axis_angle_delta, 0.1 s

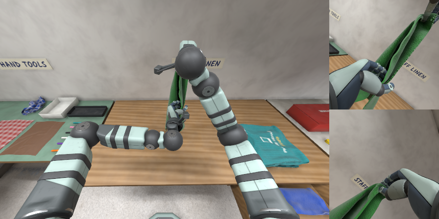R 595 -73 1382, 70 -10 -71, 70 -10 71, 0, tips 12 39 102, 15 51 106, 2 48 105, -11 43 102. L 547 -85 1192, 70 -71 -10, -71 -70 0, 25, tips 13 -22 104, 18 -59 105, 4 -60 105, -11 -58 102. Base. Head 0 42. Camera 139 0 1533, 74 0 -67, 0 -100 0

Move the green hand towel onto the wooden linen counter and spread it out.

right position: 0.0 0.0 0.0; rotation: -0.36 -0.38 -0.85 0.1; thumb: 0.4 2.0 -1.2; index: 0.1 -1.9 -0.8; middle: 0.1 -0.8 -0.4; ring: 0.0 0.0 0.0
left position: 0.2 0.2 -0.1; gripper: 1.9; thumb: 0.0 -0.2 0.1; index: 0.0 0.3 0.1; middle: 0.0 0.4 0.0; ring: 0.0 0.3 0.0
base: 0.0 0.0 0.0
